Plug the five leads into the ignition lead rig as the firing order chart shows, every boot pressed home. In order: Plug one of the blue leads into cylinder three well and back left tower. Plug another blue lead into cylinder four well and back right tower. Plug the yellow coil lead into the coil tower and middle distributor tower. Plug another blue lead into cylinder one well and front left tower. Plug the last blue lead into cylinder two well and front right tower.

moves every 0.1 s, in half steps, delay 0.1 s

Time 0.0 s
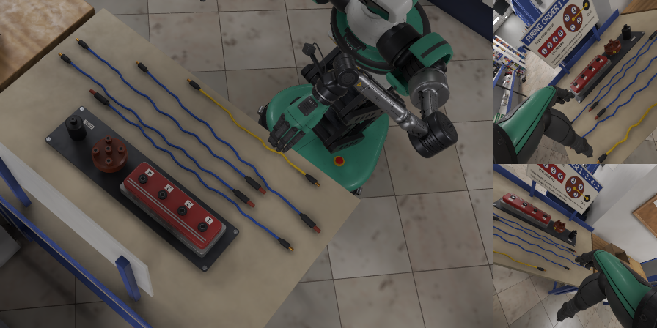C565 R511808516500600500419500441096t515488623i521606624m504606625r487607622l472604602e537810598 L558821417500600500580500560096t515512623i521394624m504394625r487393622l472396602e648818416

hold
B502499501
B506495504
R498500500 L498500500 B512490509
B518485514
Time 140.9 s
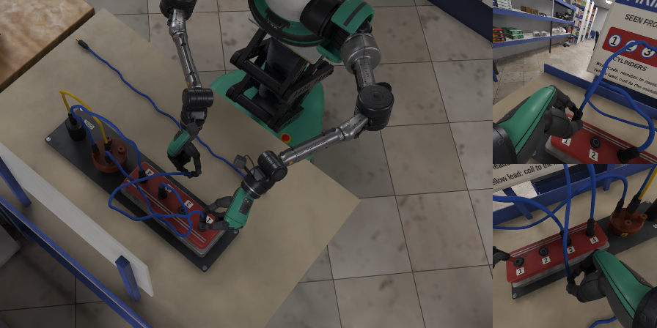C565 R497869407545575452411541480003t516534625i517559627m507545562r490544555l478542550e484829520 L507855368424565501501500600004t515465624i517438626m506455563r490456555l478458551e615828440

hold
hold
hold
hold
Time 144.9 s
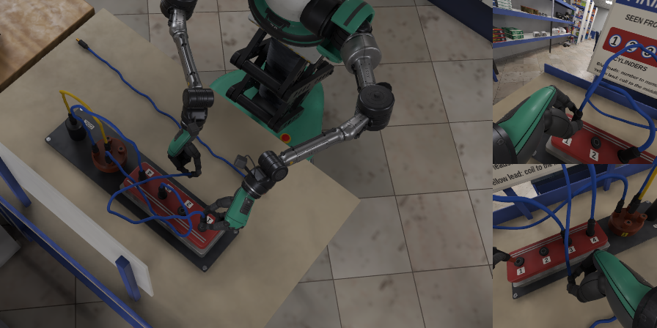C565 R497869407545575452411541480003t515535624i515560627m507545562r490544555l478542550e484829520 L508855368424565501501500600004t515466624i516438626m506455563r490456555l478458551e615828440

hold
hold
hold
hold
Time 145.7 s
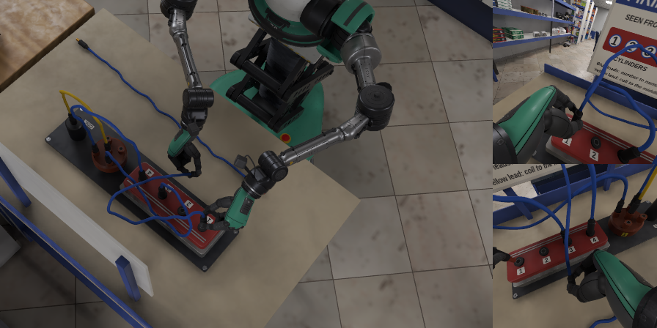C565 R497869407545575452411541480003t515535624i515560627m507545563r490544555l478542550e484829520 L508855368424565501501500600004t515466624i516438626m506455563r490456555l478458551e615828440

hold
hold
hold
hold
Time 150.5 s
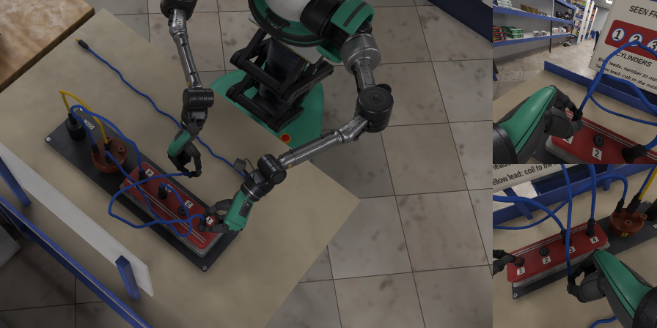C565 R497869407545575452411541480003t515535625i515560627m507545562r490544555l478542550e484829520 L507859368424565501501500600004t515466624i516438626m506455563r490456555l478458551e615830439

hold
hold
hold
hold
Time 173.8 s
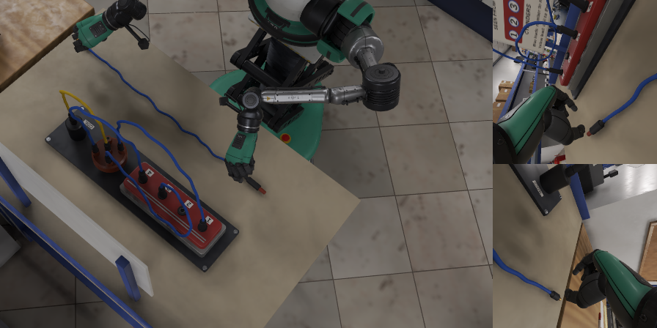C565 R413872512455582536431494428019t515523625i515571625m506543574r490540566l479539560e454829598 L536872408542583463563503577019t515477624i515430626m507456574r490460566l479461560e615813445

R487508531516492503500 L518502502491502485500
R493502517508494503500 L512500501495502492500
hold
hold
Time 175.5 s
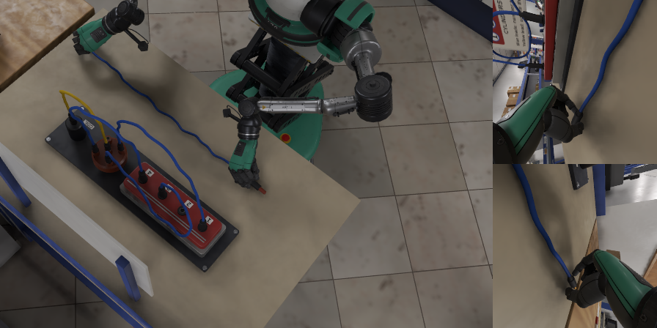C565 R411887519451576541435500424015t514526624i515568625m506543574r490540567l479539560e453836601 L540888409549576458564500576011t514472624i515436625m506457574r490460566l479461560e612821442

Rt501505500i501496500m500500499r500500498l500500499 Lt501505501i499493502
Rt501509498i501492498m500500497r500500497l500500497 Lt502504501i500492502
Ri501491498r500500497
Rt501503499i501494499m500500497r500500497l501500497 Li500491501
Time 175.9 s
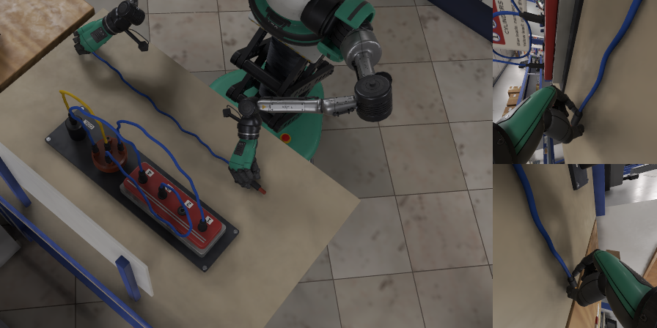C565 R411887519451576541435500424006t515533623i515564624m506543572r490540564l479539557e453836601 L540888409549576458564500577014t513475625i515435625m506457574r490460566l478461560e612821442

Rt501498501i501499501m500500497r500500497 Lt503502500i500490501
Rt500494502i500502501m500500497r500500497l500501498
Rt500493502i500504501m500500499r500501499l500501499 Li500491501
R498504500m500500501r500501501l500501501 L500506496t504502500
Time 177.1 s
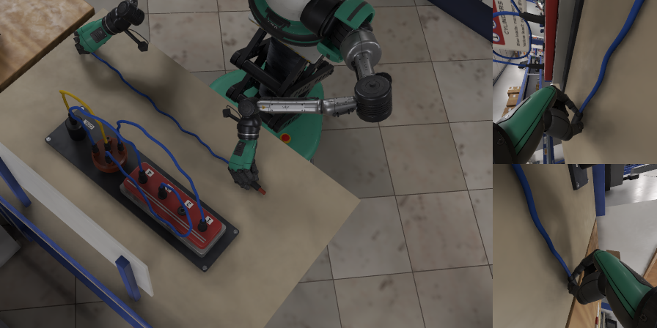C565 R411887519451576541436500424001t515537623i516561624m507544566r490541558l479541553e453836601 L540887408549577458565500576008t514468625i515434626m506457574r490460566l478461560e612821442

Lt500495500i501510499
Rm500501498r500501498l500501499 Lt501495500i502511499
Lt501491497i502515496l500500499
Lt503480492i505525490m500500497r500500497l501500497
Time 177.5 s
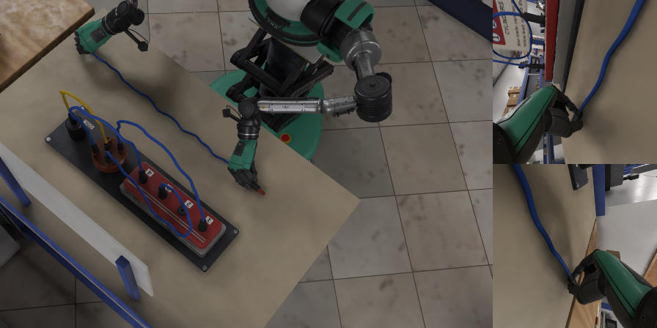C565 R410887519451576541436500424001t515537623i516561624m507545563r490542556l478542551e453836601 L540887408549577458565500576004t515465625i515436627m506457574r490460566l478461560e612821442

Lt504470486i507535483
Lt504470486i506535483m500500497r500500497l501499497
Li505536483m500500497r500500497l501500497
Lm500500497r500500497l500500498
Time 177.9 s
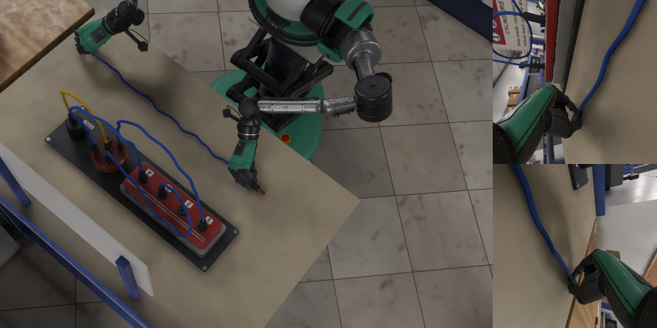C565 R410887519451576541436500424001t515537623i516561624m507545563r490542556l478542551e453836601 L540887408549576458565501576001t515464624i515438627m506456570r490460562l479460556e612821442

Lm500500497r500500497l500500498
Lm500500497r500500497l500500498
hold
R502492498498500496500 L502494500504498502500m500500497r500499498l500499498
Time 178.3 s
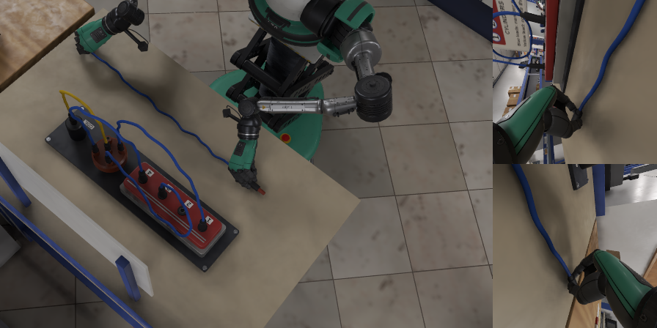C565 R410887519451576541436500424001t515537623i516561624m507545563r490542556l478542551e453836601 L540887408549576458565501576001t515463624i515437627m506456567r491460558l479460553e612821442

R507466493493502491500 L498468502507496509500
R511438483485506489500t503522491i505475489r499501499 L492438501511494515500t504472487i506533484m500500497
R518422473481508484500t502514495i503483493m500501499l500500499 L490420501512492521500t503479492i504525490m500499498r499499499l500499499
R521416466477510482500t501507498i502489497 L490414497514490525500t502486496i502519494m500499498e525480510
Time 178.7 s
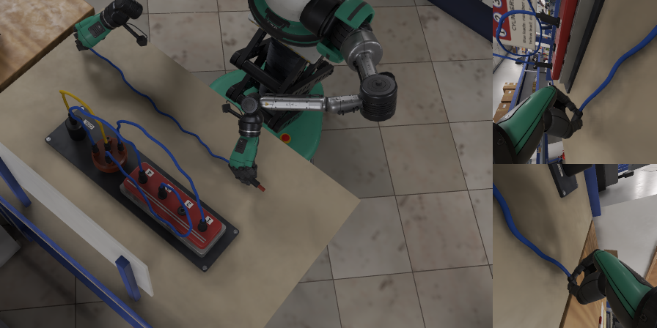C565 R413877515459584536433498426002t515536623i516561624m507545562r490543556l478542551e454834601 L539877409542584465561502579002t515464624i515438627m506456563r490459557l478459552e617819443

R521414460476510480500 L489414493518488528500t502485495m500499499r500499499l500499499e523482510
R522414458476512478500t502509497i501490497e500464474 L489414491518488528500i503518494r500498499e521484510
R522416456474512478500t503512496i502488496m500500501e502462472 L489416489518488528500t503483494e517488507
R522414456474512478500 L489414489518488530500e513488507
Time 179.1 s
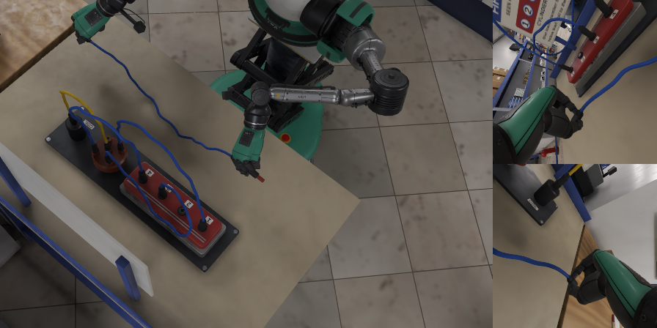C565 R418859506475594522427496432003t514535623i516560624m507546562r490543555l478542550e454827596 L535859407526594479553504584004t515466625i515439627m506455562r490457556l478458551e621816445

R522414458474510478500 L489414491518488530500e509488507
R522416458474510478500 L489416491518488530500e505488506
R522424456474512478500 L487424491518488530500
R526434450474512480500 L485434491518488530500
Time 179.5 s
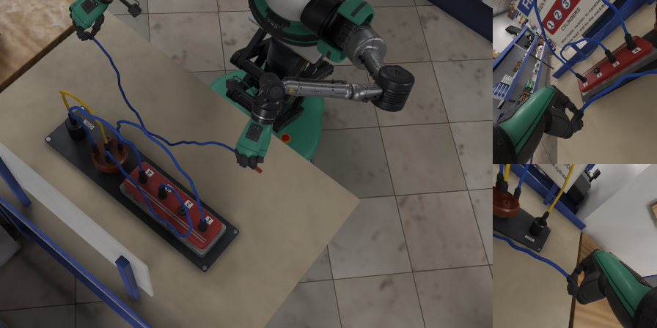C565 R424841496493600504421497439003t515535623i516560625m507546563r490543555l478542550e455820589 L532841406505600493544504589004t516466625i515439627m506455562r490457556l478458551e622813446

R531448444474510480500 L483448491518488530500
R535460439474510478500t501513496i501487496 L481460488518488530500
R538468435474512478500t502516495i502484494 L479468488516488529500
R538472433474512478500t502519493i503481492 L479470488516488529500t500484495
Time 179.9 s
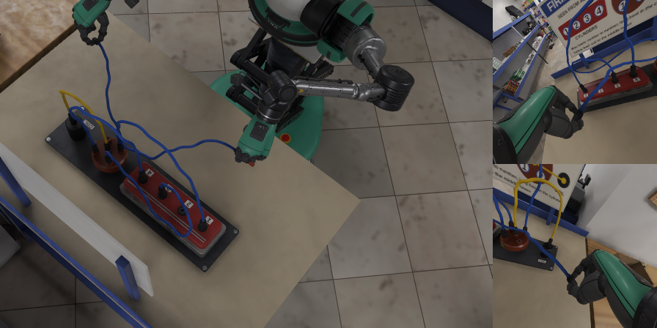C565 R432832482509599486416500446003t515535623i516561625m507546563r490543555l478542550e455817581 L527832404483598505536502593004t516466625i515439627m506455562r490457556l478458551e622813446

R538472433472510480500t502522492i504478491e505488468 L479472490518488530500
R538472435472510480500t503524490i505475489e506488470 L477472490518488530500e500500500
R540472435474512478500t503527488i505473487e505494468 L477474490518488530500t501483494
R540472435474512478500e505494466 L479472490517488532500t501481493i503520493
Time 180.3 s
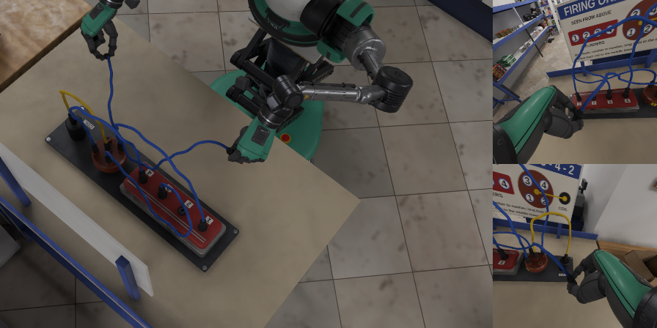C565 R441825467523591466412504453002t516536623i516560625m507546563r490543555l478542550e457815574 L521825402461591514527497596004t516466625i515439627m506455562r490457556l478458551e621814446

R540476433474512480500e506494470 L479474490518488530500t501477491i504523491
R542476433474512480500 L479474490516488529500
R546476434478510480500 L479476488512486525500t500484495i503518494
R554480436481510482500 L479480486510482521500
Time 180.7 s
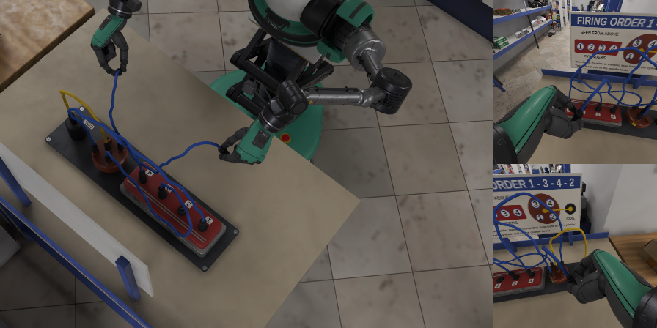C565 R450820453533579448409511459002t516536623i517560625m507546563r490543555l478542550e458813566 L516820399442579519519491598003t516465625i515439627m506455562r490457556l478458551e620815445

R565488437489512487500 L479486486507478515500
R573490438495512490500e528476448 L479490484503474508500
R579492440499512490500e537470443 L481492482500472504500t501483494
R583492441499512490500 L481494482498472502500
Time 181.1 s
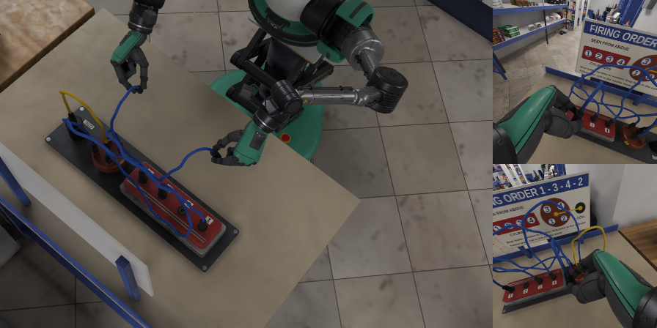C565 R466817439535573442408518466002t516536623i517560625m507546563r490543555l478542550e464809555 L511817395433574510502488599004t516466625i515439627m506455562r490457556l478458551e616813445

R583498441501512492500 L479496482500472500500
R575502444503510492500 L478498480500472500500
R560516455503508490500 L480510480500478500500
R541536465505506490500e525502462 L480522480500484500500
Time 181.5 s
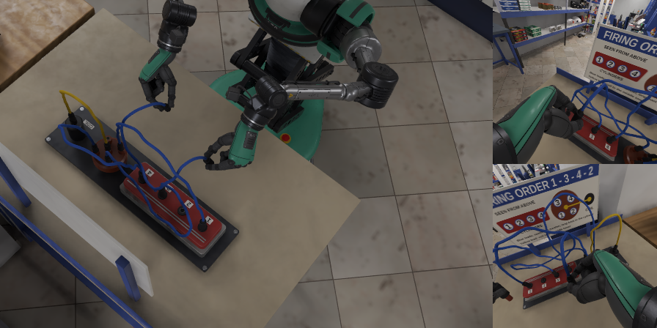C565 R482818427536572440407525474002t516536623i517560625m507546563r490543555l478542550e473807542 L507817390433574498484488598004t516466625i515439627m506455562r490457556l478458551e609811446

R520556478507504493500 L480536480502490498500
R505570486509502493500t503524490i504474488 L480546480504496496500
R497582490509500491500t502522491i503476489 L480554478504498496500
R495584492509500491500t501514495i502484494m500500499 L480554476504500496500e476514496
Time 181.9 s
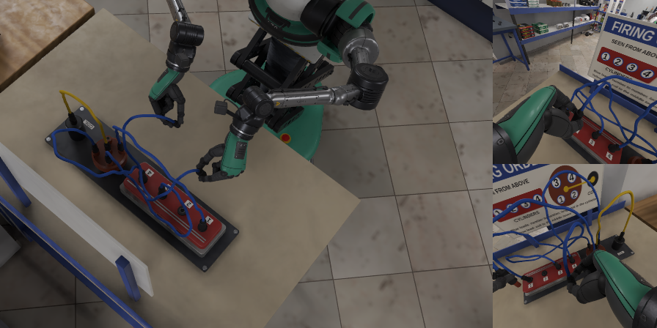C565 R485833424539573444408532477002t516536623i517560625m507546563r490543555l478542550e474811537 L503827386434575497479486597004t516466625i515439627m506455562r490457556l478458551e603813445

R493582493511500493500t501510497i501488496e491528489 L480554476504500496500e474514498
R493582493511500493500e495528488 L480552480t500483494i503519493e476514496
R495580492509500493500t502512496i501488496e495530486 L481554482t500484494i503518494e481520492
R495576490506500495500 L483554485498500502500
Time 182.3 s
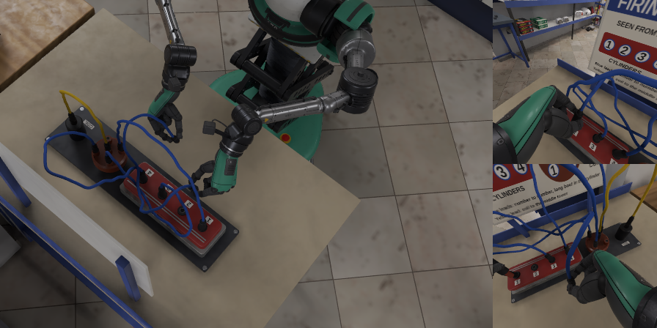C565 R484851422543575450410539480003t515534624i516560625m507546562r490543555l478542550e472818535 L499839381436577498479484596004t515466625i515439627m506455562r490457556l478458551e598817444

R497570488506500497500 L483556489489500507500
R499564486504500496500 L485556491483498515500
R501554486 L488552497478498518500
R501542488 L490544499478500518500
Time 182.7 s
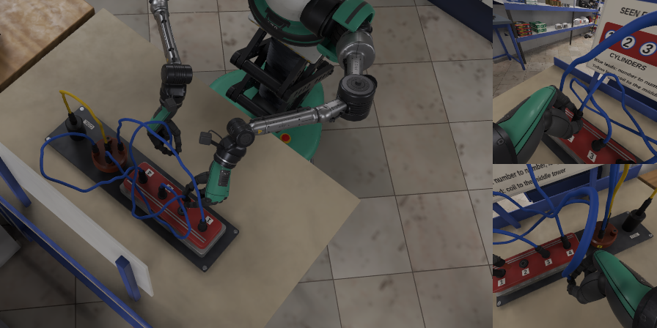C565 R483865419545575452411542481003t514534624i516559624m507545562r490543555l478542550e472824531 L495851378430571490479493597004t515466624i515439627m506455562r490457556l478458551e602822442

R499530492 L492530503483502515500
R500518496 L496520504489500509500e510504497
hold
hold
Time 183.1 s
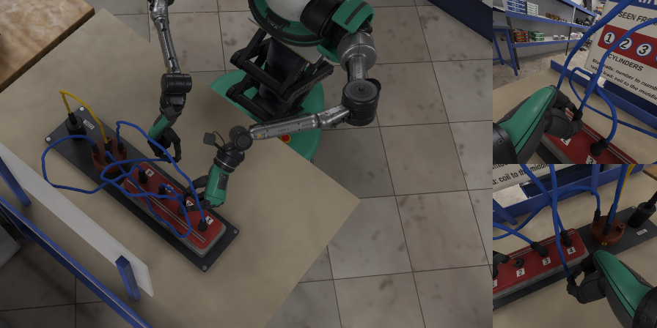C565 R483869418545575452411542481003t516535624i516560625m507545562r490543555l478542550e472827530 L494855379425564484480500598004t515466624i515439627m506455562r490457556l478458551e604824441

L500498500
hold
R500500500
hold
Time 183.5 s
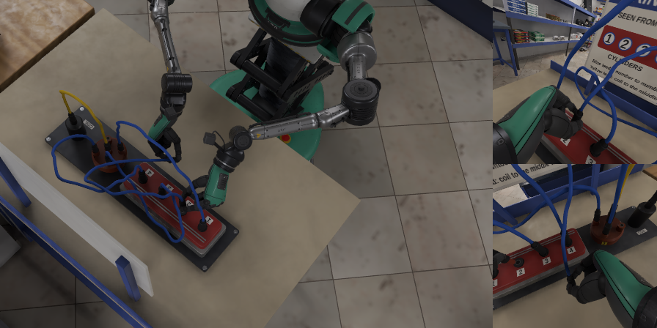C565 R483869418545575452411542481003t516535624i516560625m507545562r490543555l478542550e472827530 L494855378425564484479500598004t515466624i515439627m506455562r490457556l478458551e604824441

hold
hold
hold
hold
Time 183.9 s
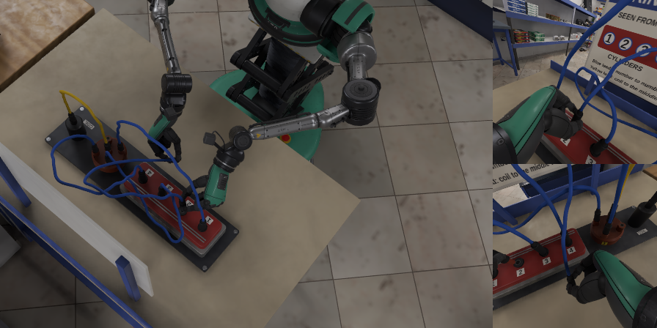C565 R483869417545575452411542481003t517535624i516560625m507545562r490543555l478542550e472827530 L494855378425564484479500598004t515466624i515439627m506455562r490457556l478458551e604824441

hold
hold
Rt499512496m500500501
hold
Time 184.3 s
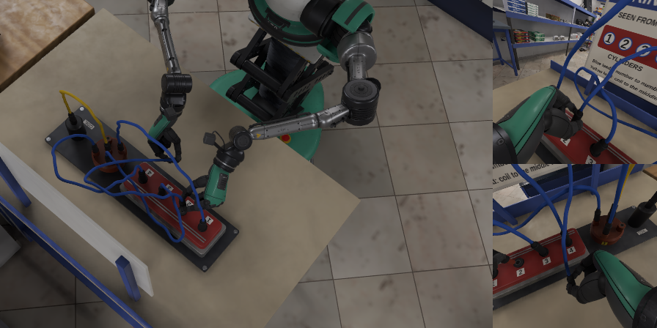C565 R483869417545575452411542481003t516535624i516560625m507545562r490543555l478542550e472827530 L494855378425564484479500598004t515466624i515439627m506455562r490457556l478458551e604824441

hold
hold
hold
hold
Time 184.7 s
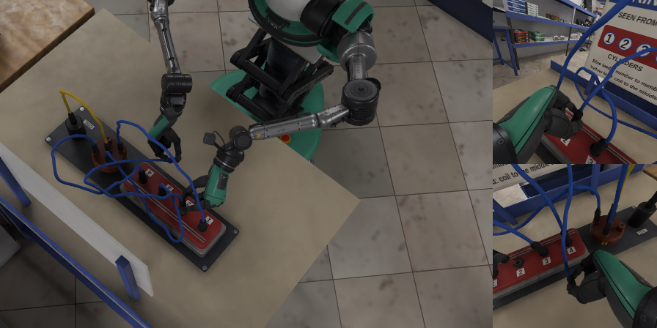C565 R483869417545575452411542481003t516535624i516560625m507545562r490543555l478542550e472827530 L494855378425564484479500598004t515466624i515439627m506455562r490457556l478458551e604824441

hold
hold
hold
L498504502
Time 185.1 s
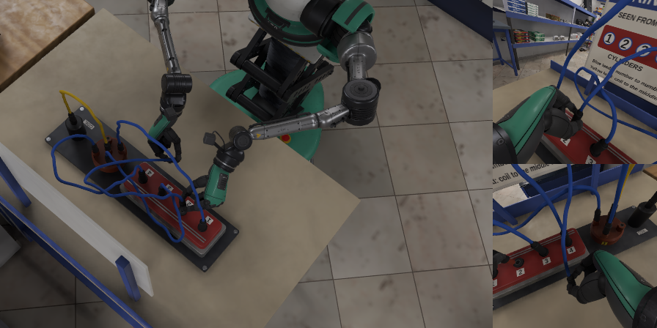C565 R483869417545575452411542481003t516535624i516560625m507545562r490543555l478542550e472827530 L494855378425564484479500598004t515466624i515439627m506455562r490457556l478458551e604824441

L498510502
L498512502
L498510502
L498508502
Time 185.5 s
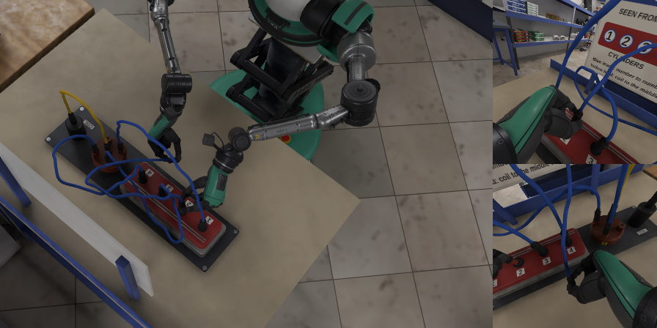C565 R483869417545575452411542481003t516535624i516560625m507545562r490543555l478542550e472827530 L493858379425564484479500598004t515466624i515439627m506455562r490457556l478458551e603825441

L500508500
L500506500
L500504500
hold
